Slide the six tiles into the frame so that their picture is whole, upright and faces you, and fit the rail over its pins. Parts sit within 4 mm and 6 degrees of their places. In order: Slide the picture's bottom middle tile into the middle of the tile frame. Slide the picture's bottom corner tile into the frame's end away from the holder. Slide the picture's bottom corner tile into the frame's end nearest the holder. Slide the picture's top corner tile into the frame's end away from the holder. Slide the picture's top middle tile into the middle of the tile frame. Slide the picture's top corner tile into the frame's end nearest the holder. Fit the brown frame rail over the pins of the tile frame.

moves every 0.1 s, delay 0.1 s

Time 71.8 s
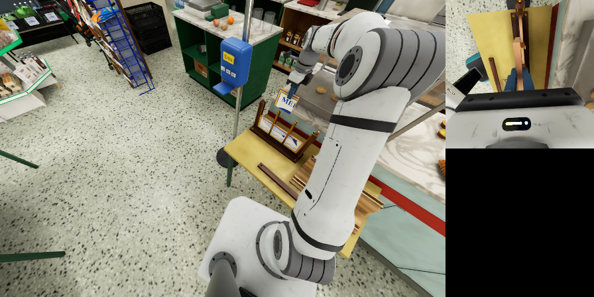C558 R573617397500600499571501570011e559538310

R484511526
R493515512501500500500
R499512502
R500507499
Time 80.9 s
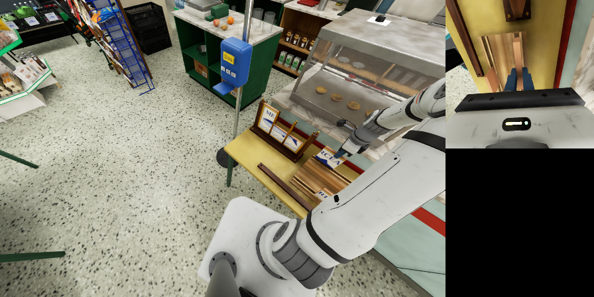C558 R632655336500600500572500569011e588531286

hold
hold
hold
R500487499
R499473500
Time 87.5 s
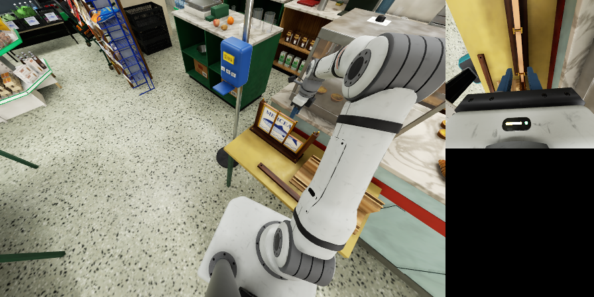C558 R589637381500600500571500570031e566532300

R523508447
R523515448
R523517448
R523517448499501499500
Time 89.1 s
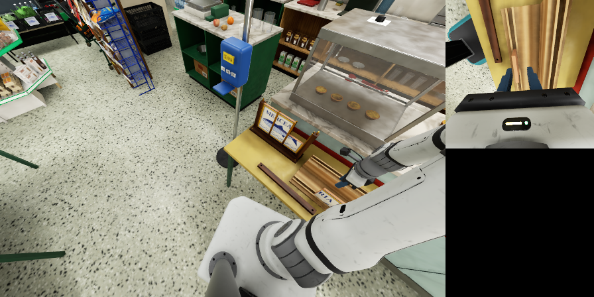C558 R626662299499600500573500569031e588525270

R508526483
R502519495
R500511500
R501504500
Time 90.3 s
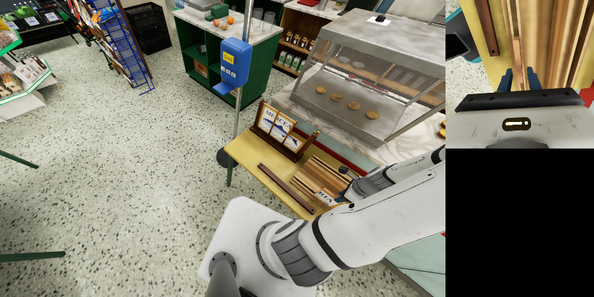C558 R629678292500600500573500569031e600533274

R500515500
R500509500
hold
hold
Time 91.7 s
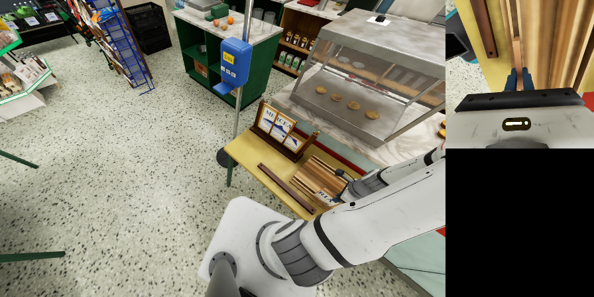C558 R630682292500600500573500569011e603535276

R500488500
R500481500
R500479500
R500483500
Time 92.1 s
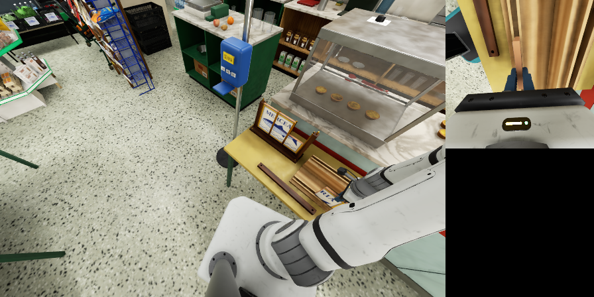C558 R630676292500600500573500569011e599532273

R500490500
hold
hold
hold
R500488502
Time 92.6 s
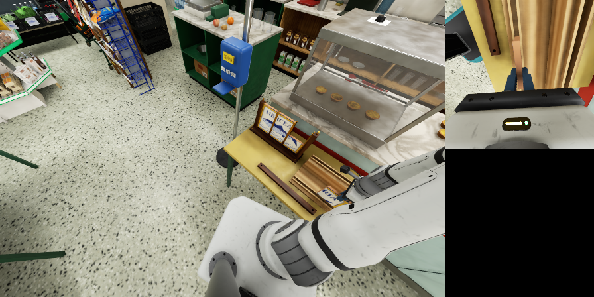C558 R630674292500600500573500569011e597530272

R498477505
R494466516
R490464528
R488464539
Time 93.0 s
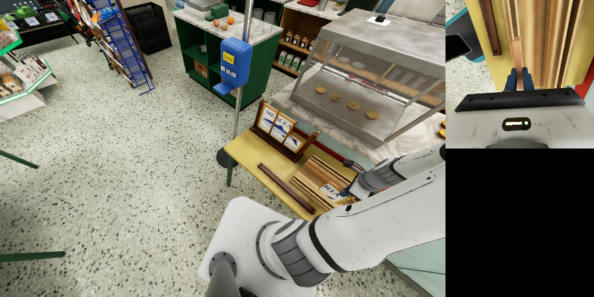C558 R628663298500600500573500569011e587525270

R486466544
R485467545
R485467545501499500500
R485468545
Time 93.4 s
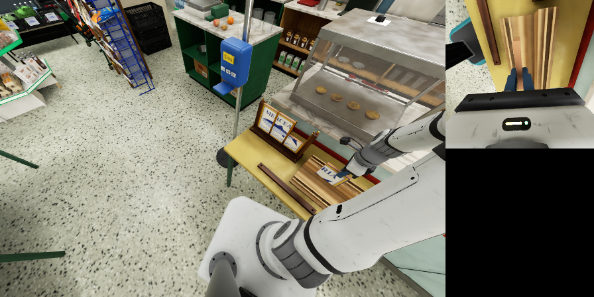C558 R622650315500600499572500569011e577521272

R486467545
R486467545
R486467545
R485468545
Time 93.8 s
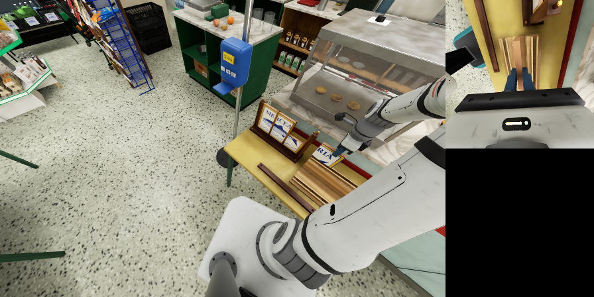C558 R617639330500600500572500570011e573521273

R485468545
R485468545
R486468545
R486468544
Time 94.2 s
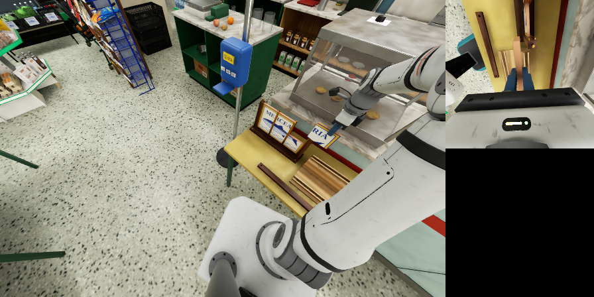C558 R610624351500600499572500570011e569522279

R486471543
R487485540501499500500
R489502535
R493515522
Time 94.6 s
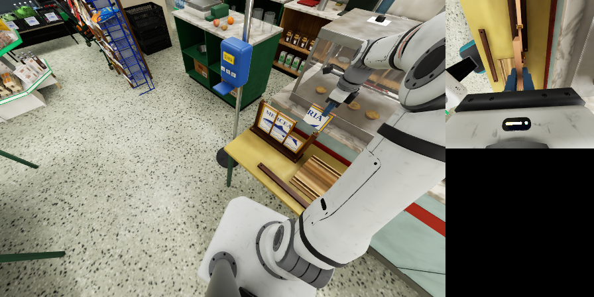C558 R605618367500600500571500570011e569525288

R497517509
R499512500
R500506499
hold
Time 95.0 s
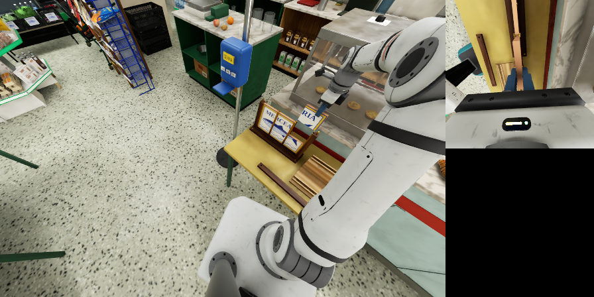C558 R604624369500600500571500570011e569527291

hold
R500499499
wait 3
R499502500
R499505499
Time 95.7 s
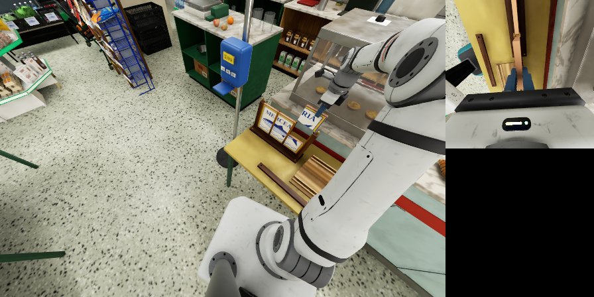C558 R604624369500600500571500570011e569527291

R499507499
R500507500
R500507500
R500507500
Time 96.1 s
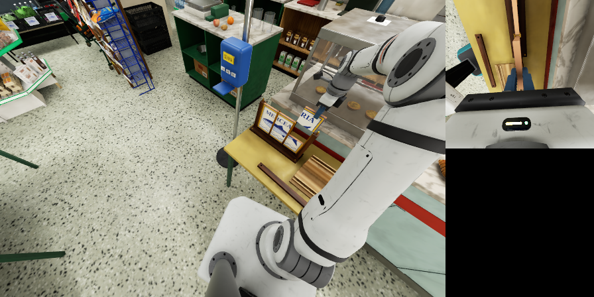C558 R604627369500600500571500570011e570528292

R500504500
hold
hold
R500511500
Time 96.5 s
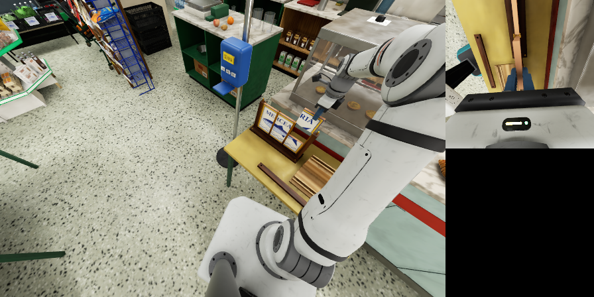C558 R604629369500600500571500570011e570528292

R500525500
R500541500
R500545501
R500540500
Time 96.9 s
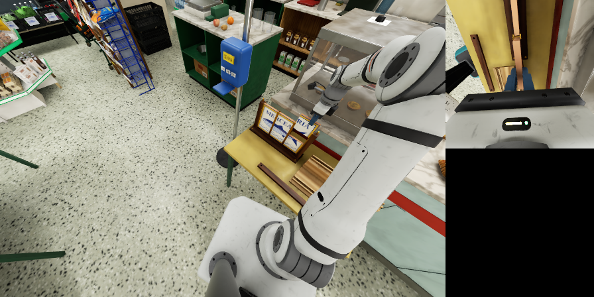C558 R603642369500600500571500570011e572532298

R501530500
R501520500
R500514500
R500508501
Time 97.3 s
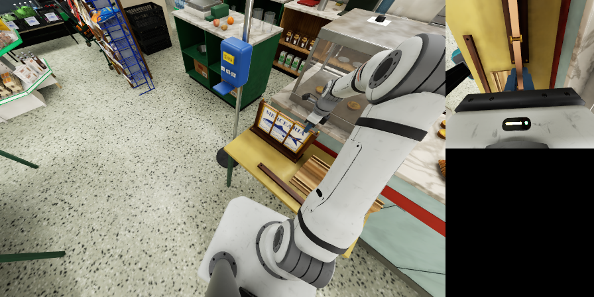C558 R604652369500600500571500570011e574536302

hold
hold
R500500500501500500540
R500500500501500500540
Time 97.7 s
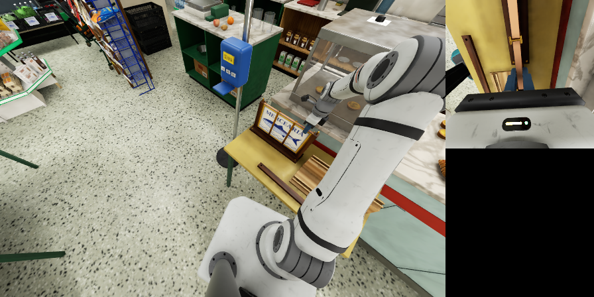C558 R604653369500600500571500570012e575536302

R500500500500500500540
R500500500500500500535
hold
hold
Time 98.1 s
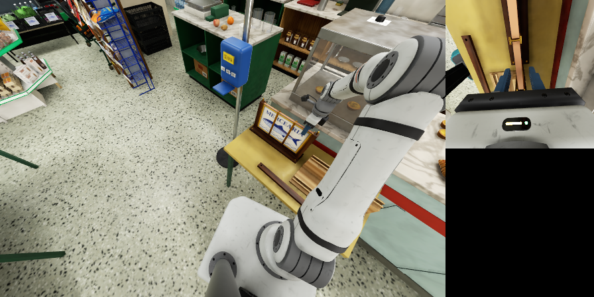C558 R604653369500600500571500570048e575536302

hold
hold
R500497500
R500487499
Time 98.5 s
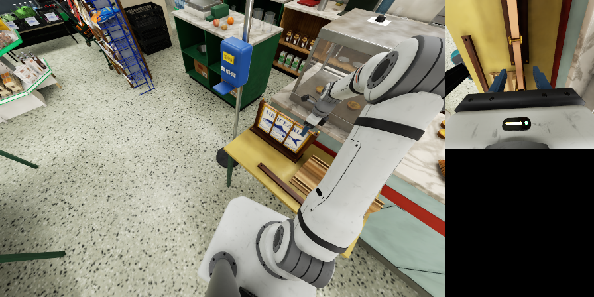C558 R604653369500600500571500570056e575536302

R500475497
R499463487
R498461476
R497478461
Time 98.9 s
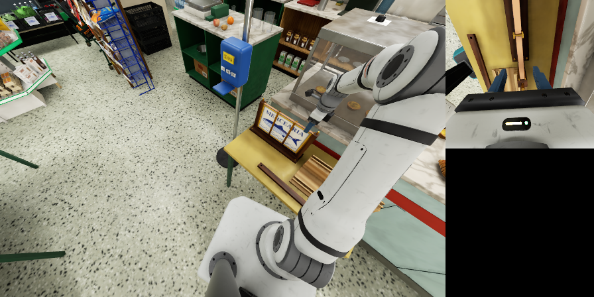C558 R603641364500600500571500570056e572530294

R497502450500501500500
R497521446
R497528448499501500500
R497531449499501500500
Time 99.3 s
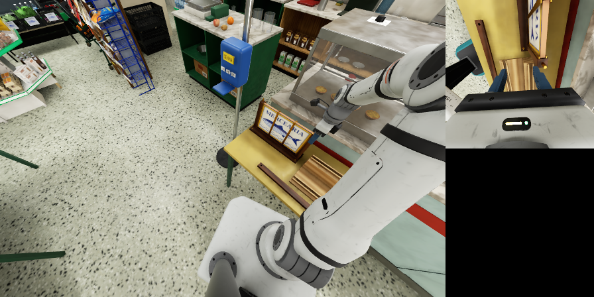C558 R602645344500600501572499569056e570524284

R497532449
R497531448500501500500
R497531449
R497531449500501500500
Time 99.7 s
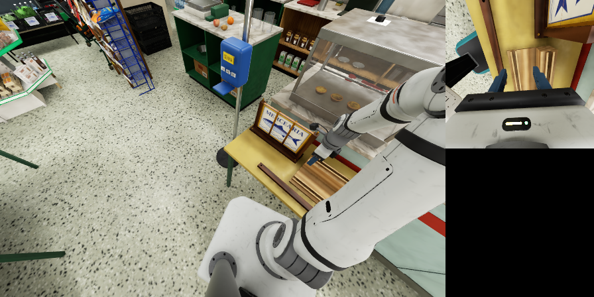C558 R602658324500600501573499568056e572523279

R497531449499501500500
R497532449
R497534452499501500500
R498539462
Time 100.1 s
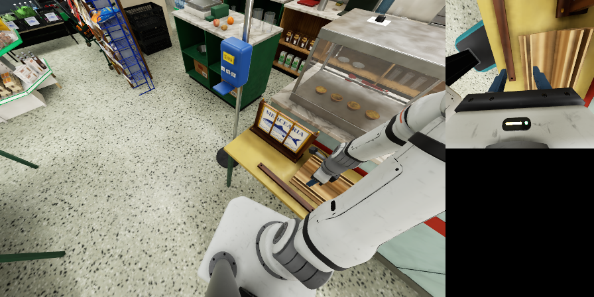C558 R600671304500600500574500567056e580525279

R499541473
R499537486500500500500
R499527494
R500515499
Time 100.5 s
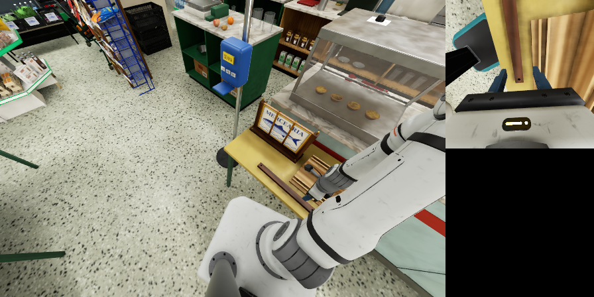C558 R600685296500600500574500567056e592534287

R500507500
hold
R500501500
hold
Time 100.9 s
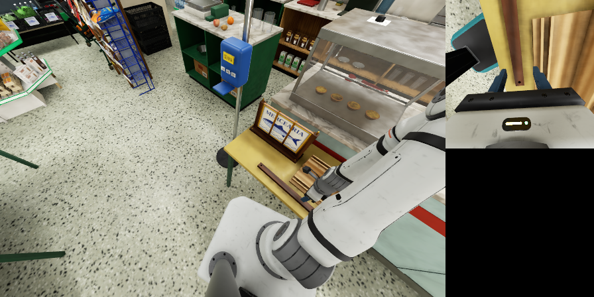C558 R600687296500600500574500567056e593536289

hold
hold
R495504505
R488509511
R480516517500499500500
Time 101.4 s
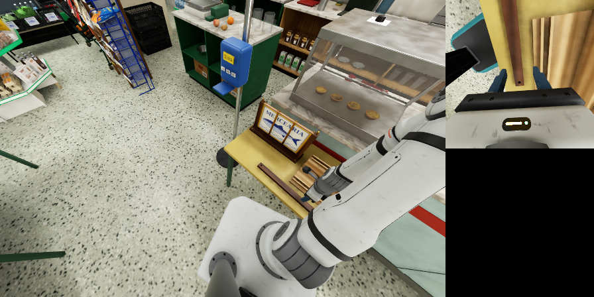C558 R599688297500600500574500567056e593537292

R476520521
R477526519
R482528516
R489525508
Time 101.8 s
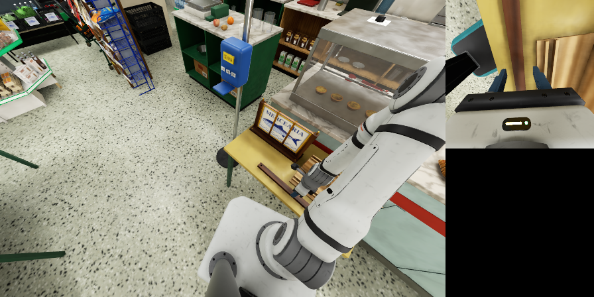C558 R590697304500600500574500568056e591546306

R496518504
R499511500
R500505500
hold
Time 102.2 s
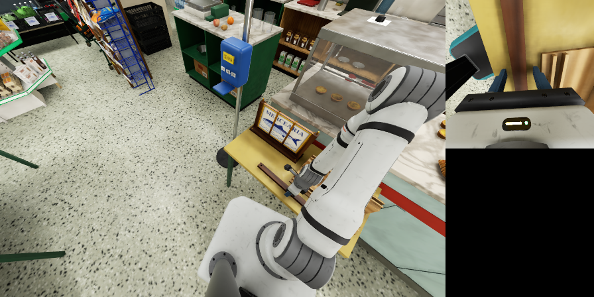C558 R588704306500600500574500568056e592552311

R500500500
hold
hold
R500500500500499500460
R500500499500499500460
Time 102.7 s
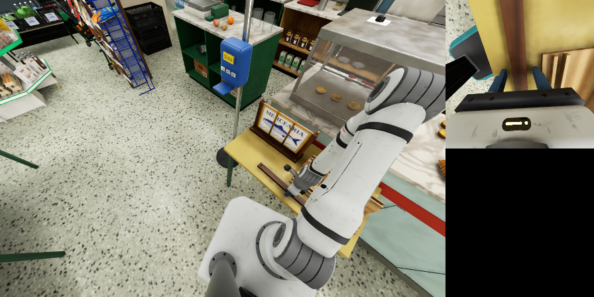C558 R588704306500600500573500568056e592552311

R500500499500500500460
hold
R500499500
hold
